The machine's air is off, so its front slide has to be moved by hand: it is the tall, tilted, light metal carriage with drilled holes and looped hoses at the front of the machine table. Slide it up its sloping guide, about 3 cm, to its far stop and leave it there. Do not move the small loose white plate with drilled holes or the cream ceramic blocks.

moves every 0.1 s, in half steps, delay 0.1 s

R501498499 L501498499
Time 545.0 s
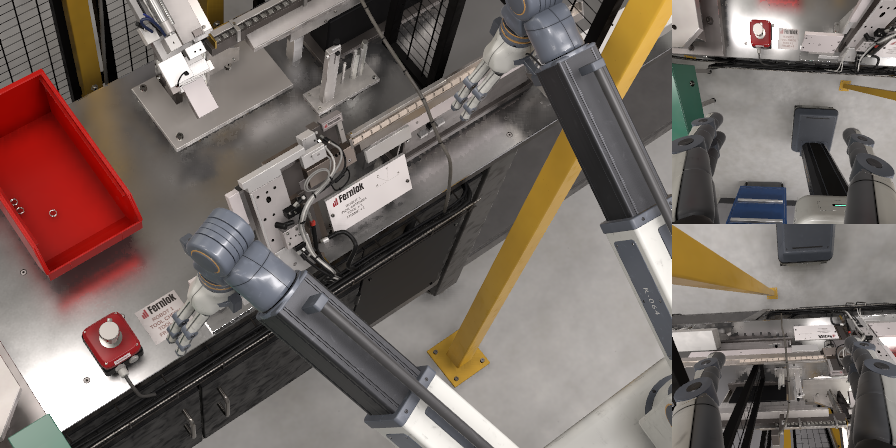C563 R597870506500600500419500441126t500425646i512574647m488574647e610819486 L490872404500600500581500559126t500575645i512426647m488426647e510821392

L507504513506500503500
L514516533512500508500
L522528553518500513500
L527538570521500516500
L529542579523500517500
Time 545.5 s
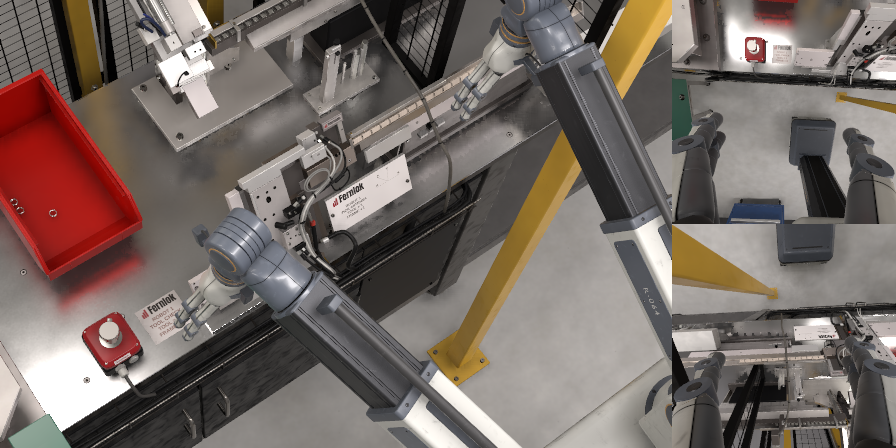C563 R597870506500600499419500441126t500425646i512574647m488574647e610819487 L493877413492599510581500559126t500575645i512426647m488426647e515825394

L529544582523500517500
L528546583523500517500
L526546582523500517500
L526548582523500517500
L525550580523500517500
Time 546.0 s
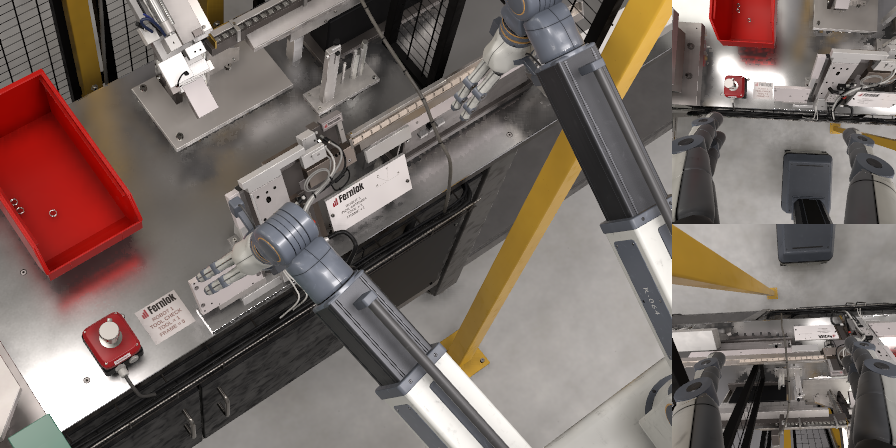C563 R597870506500600499419500441126t500425646i512574647m488574647e610819487 L500890437478593529581501559126t500575645i512426647m488426647e530839402

L525552580523500517500
L524552579523500517500
L522554577523500517500
L521556576523500517500
L518560576523500517500
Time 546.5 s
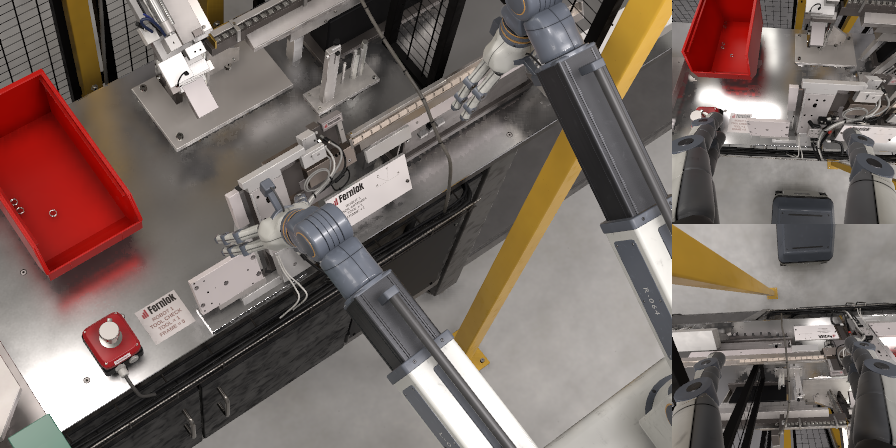C563 R597870506500600499419500441126t500425646i512574647m488574647e610819487 L505904459465581547580500559126t500575645i512426647m488426647e542857410

L515562576523500517500
L511556563522500515500
L508544544519500512500
L505526526512500508500
hold
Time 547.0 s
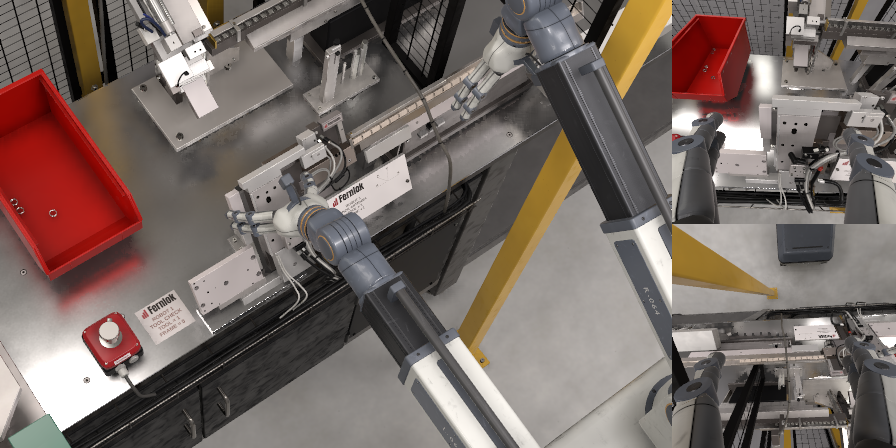C563 R597870506500600499419500441126t500425646i512574647m488574647e610819487 L508919476455565561580500559126t500575645i512426647m488426647e549877418

L503500500
L501498499
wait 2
L500496497
L499494496
hold
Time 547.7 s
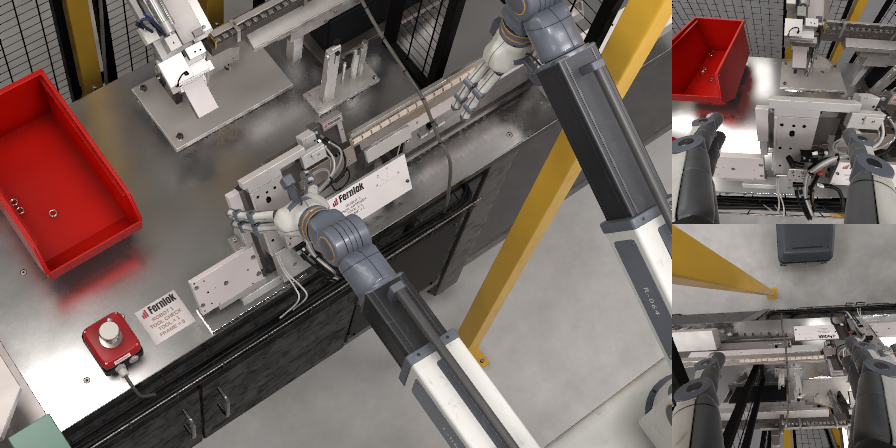C563 R597870506500600499419500441126t500425646i512574647m488574647e610819487 L508919477455565562580500559126t500575645i512426647m488426647e550879419

hold
L500500500
L487520515501500501500
L472542529
L469544534
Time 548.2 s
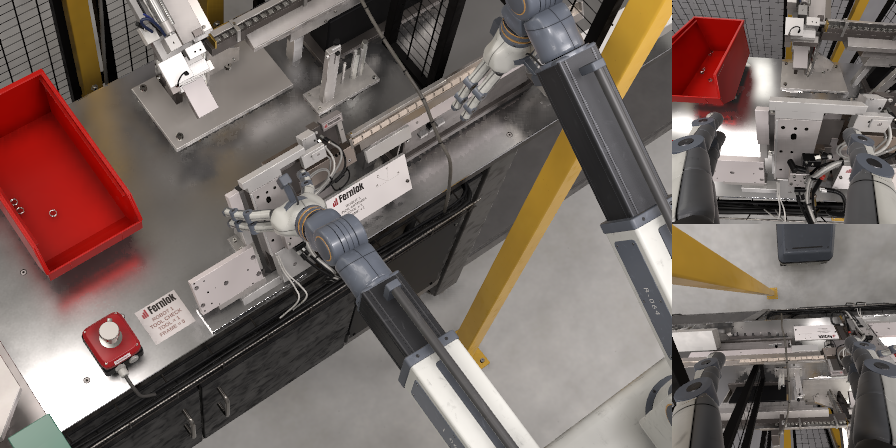C563 R597870506500600499419500441126t500425646i512574647m488574647e610819487 L506923479454564562580500559126t500575645i512426647m488426647e549881420

L476530530
L484508521
L488490514
L491478511
L493472510
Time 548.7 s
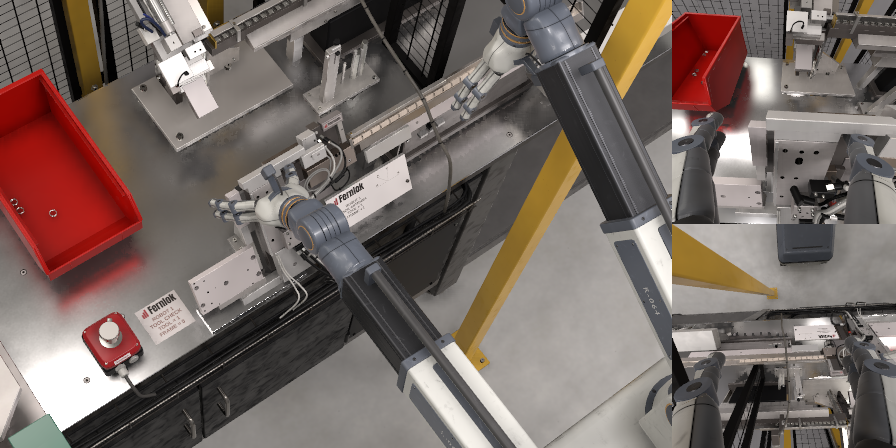C563 R597870506500600499419500441126t500425646i512574647m488574647e610819487 L500927486455564562581500559126t500575645i512426647m488426647e542886428

L492468512
L491464514504496499500
R503496497 L491464514
L489464515
L491464514
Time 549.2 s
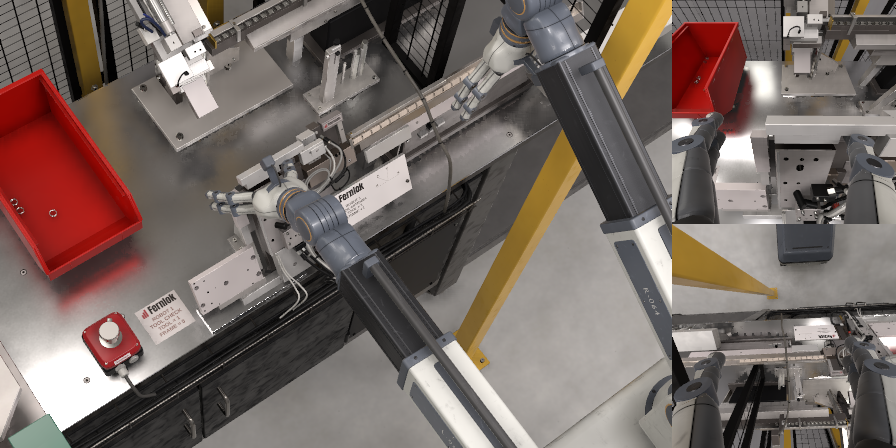C563 R597870506500600499419500441126t500425646i512574647m488574647e610819487 L499924488454565561582505557126t500575645i512426647m488426647e541883430

L491464514
L491464514
L491464514
L491466514
L491468511
